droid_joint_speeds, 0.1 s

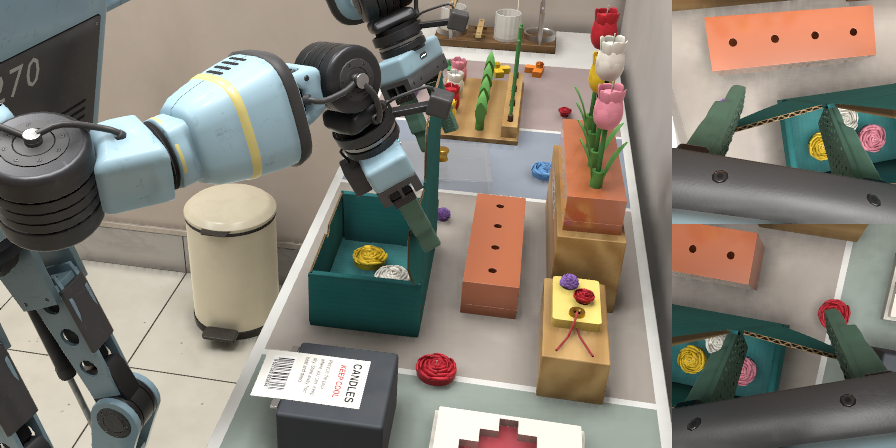R joints 92 16 -76 77 64 -73 28, 614 -18 1025, 40 25 -89, 53 -85 0, 66. L joints 90 45 -75 102 62 -77 47, 570 216 1030, 46 -8 -88, -17 -99 1, 62. Torso joints 492. Base. Camera 845 -874 1547, -31 80 -51, 93 36 0

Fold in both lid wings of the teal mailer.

[-0.01, -0.09, -0.05, 0.12, -0.35, -0.26, 0.90, 0.40, 0.00, -0.14, -0.01, 0.07, -0.24, -0.37, 0.80, 0.43, 0.000, 0.000, 0.000, 0.00]
